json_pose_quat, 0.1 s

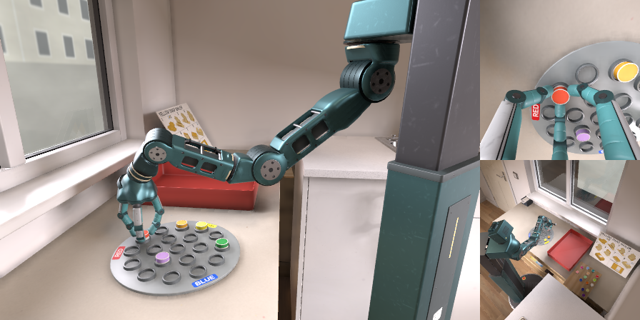R 317 542 850, 0 0 -100, -79 -61 0, 26, tips 0 -21 152, 20 11 152, -17 10 152. Base. Camera -394 735 1239, 79 -55 -27, -58 -82 -1
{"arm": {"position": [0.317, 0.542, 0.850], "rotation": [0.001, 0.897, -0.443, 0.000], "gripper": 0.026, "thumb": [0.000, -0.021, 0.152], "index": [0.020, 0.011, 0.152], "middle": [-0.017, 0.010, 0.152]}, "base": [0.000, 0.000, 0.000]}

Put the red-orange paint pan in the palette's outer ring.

{"arm": {"position": [0.317, 0.542, 0.849], "rotation": [0.002, 0.897, -0.443, 0.001], "gripper": 0.029, "thumb": [0.000, -0.023, 0.152], "index": [0.021, 0.012, 0.152], "middle": [-0.019, 0.011, 0.152]}}
